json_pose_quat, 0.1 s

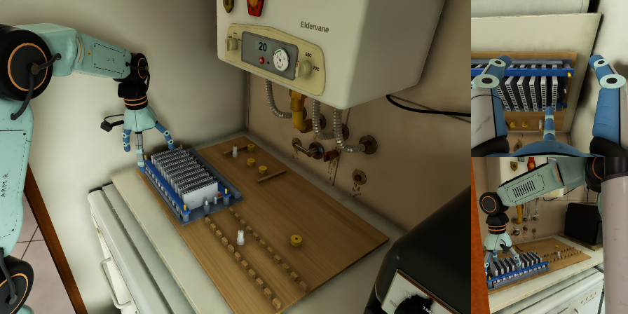R 374 272 95, 4 0 -100, 53 85 2, 133, tips 0 -73 148, 65 38 148, -65 37 148. Base. Camera 119 -526 580, 50 69 -53, 82 -58 1
{"arm": {"position": [0.374, 0.272, 0.095], "rotation": [0.022, 0.273, 0.962, 0.004], "gripper": 0.133, "thumb": [0.000, -0.073, 0.148], "index": [0.065, 0.038, 0.148], "middle": [-0.065, 0.037, 0.148]}, "base": [0.000, 0.000, 0.000]}

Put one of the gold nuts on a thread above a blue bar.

{"arm": {"gripper": 0.142, "thumb": [0.000, -0.082, 0.147], "index": [0.071, 0.041, 0.147], "middle": [-0.071, 0.041, 0.147]}}
